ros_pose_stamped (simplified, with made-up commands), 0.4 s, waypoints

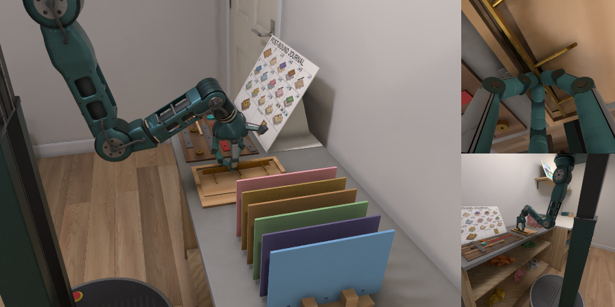R 455 24 29, -1 -1 -100, -84 -54 1, 2, tips 0 -8 151, 10 6 152, -7 4 150. Base. Camera 212 -948 630, 21 84 -49, 97 -25 0
pose: {position: {x: 0.4555, y: 0.0239, z: 0.0293}, orientation: {x: 0.879, y: -0.478, z: -0.001, w: 0.004}}
gripper: {position: 0.0021}
thumb: {thumb_x: 0.0000, thumb_y: -0.0082, thumb_z: 0.1509}
index: {index_x: 0.0101, index_y: 0.0059, index_z: 0.1520}
middle: {middle_x: -0.0070, middle_y: 0.0041, middle_z: 0.1502}
base: {forward: 0.0000, left: 0.0000, turn_left: 0.000}

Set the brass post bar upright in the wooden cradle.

pose: {position: {x: 0.4552, y: 0.0207, z: 0.0413}, orientation: {x: 0.879, y: -0.478, z: -0.001, w: 0.004}}
gripper: {position: 0.0000}
thumb: {thumb_x: 0.0000, thumb_y: 0.0007, thumb_z: 0.1465}
index: {index_x: -0.0058, index_y: -0.0031, index_z: 0.1420}
middle: {middle_x: 0.0054, middle_y: -0.0029, middle_z: 0.1424}
